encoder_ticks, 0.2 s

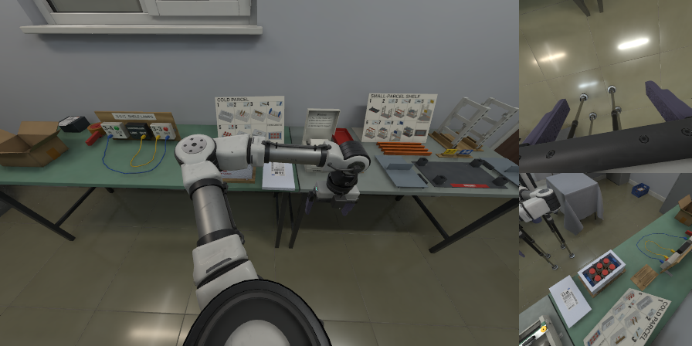R joints -27 99 86 123 -99 -89 88, 570 -231 175, 0 0 -100, -7 -100 0, 110. Torso joints 666. Base. Camera 252 -2 661, 72 -2 -70, -3 -100 0
1740,3169,3029,3447,920,1039,3047,110,666,0,0,2048

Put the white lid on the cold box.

1735,3178,3031,3462,949,1045,3028,110,666,0,0,2048
